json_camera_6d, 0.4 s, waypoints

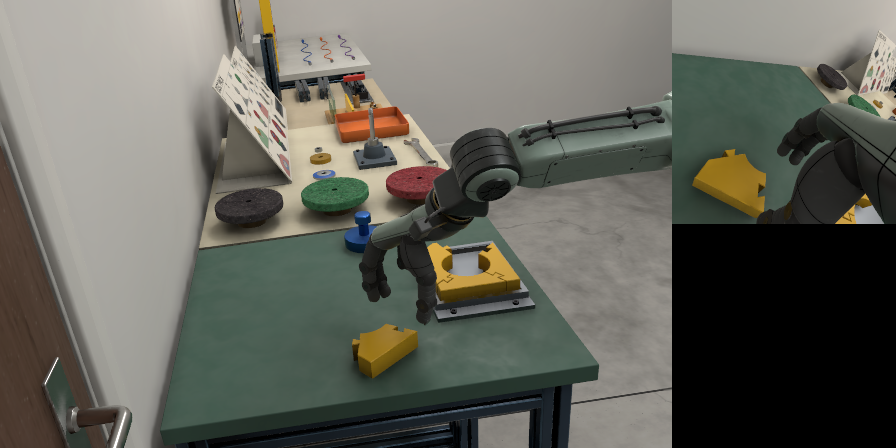R 94 111 924, 4 92 40, -63 -29 73, 71, tips 20 11 149, 31 101 150, 8 101 150, -13 48 79. Base. Camera 582, -10 -90 -43
{"arm": {"position": [0.094, 0.111, 0.924], "rotation": [-0.779, 0.276, -0.563, -0.626, -0.286, 0.726], "gripper": 0.071, "thumb": [0.020, 0.011, 0.149], "index": [0.031, 0.101, 0.150], "middle": [0.008, 0.101, 0.150], "ring": [-0.013, 0.048, 0.079]}, "base": [0.000, 0.000, 0.000]}

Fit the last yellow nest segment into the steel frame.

{"arm": {"position": [0.082, 0.120, 0.917], "rotation": [-0.746, 0.284, -0.603, -0.665, -0.262, 0.699], "gripper": 0.072, "thumb": [0.020, 0.010, 0.149], "index": [0.031, 0.101, 0.150], "middle": [0.009, 0.102, 0.150], "ring": [-0.013, 0.048, 0.079]}, "base": [-0.001, 0.000, 0.001]}
